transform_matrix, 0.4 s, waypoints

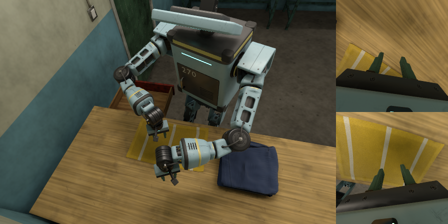R 411 -24 950, 0 0 -100, 78 -63 0, 46. L 555 157 949, 6 6 -100, 78 -62 1, 46. Base. Camera 736 411 1893, -41 -43 -80, -62 78 -10
right matrix: 0.627 0.779 0.000 0.411 0.779 -0.627 -0.003 -0.024 -0.002 0.002 -1.000 0.950; gripper: 0.046
left matrix: 0.617 0.785 0.057 0.555 0.782 -0.620 0.062 0.157 0.084 0.006 -0.996 0.949; gripper: 0.046
base: 0.000 0.000 0.000

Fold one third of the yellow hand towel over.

right matrix: 0.627 0.779 0.000 0.411 0.779 -0.627 -0.002 -0.025 -0.002 0.001 -1.000 0.950
left matrix: 0.617 0.785 0.057 0.555 0.782 -0.620 0.063 0.156 0.085 0.005 -0.996 0.950
base: 0.001 -0.014 -0.192
